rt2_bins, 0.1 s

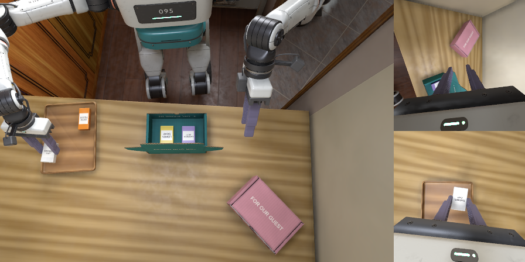R 554 -457 75, 35 -6 -93, -16 -99 0, 44. L 580 205 289, 57 -5 -82, 82 -7 57, 42. Base. Camera 736 45 983, -22 3 -98, 9 100 1

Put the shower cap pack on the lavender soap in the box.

0 128 128 128 128 128 128 172 128 128 128 128 128 128 171 128 128 128
